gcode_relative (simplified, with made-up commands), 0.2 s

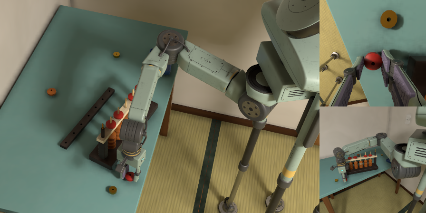R 670 58 773, 0 0 -100, 76 -65 0, 33. Base. Camera 886 1045 2300, -19 -63 -75, -98 21 7

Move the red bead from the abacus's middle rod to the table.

G91 G1 X-0.1 Y-0.6 Z-7.0 A0.0 B0.0 C0.0 S29.9
